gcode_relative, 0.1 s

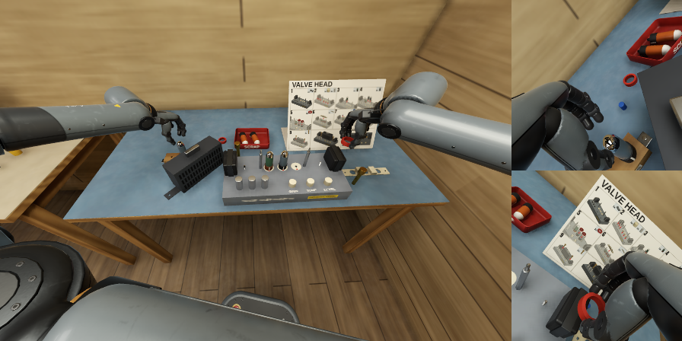R 626 -205 1000, 1 -1 -100, 97 25 0, 33, tips 17 20 123, 26 71 124, 6 70 125, -14 43 56. L 608 426 932, 2 0 -100, -99 11 -2, 40, tips 17 -19 123, 26 -75 124, 6 -75 125, -13 -40 67. Camera 127 15 1357, 65 12 -75, 19 -98 0

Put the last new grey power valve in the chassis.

T1 G91 G1 X0.0 Y0.0 Z0.0 A0.0 B0.0 C0.0 S18.6
T2 G91 G1 X0.0 Y0.0 Z-9.6 A0.0 B0.0 C0.0 S39.6
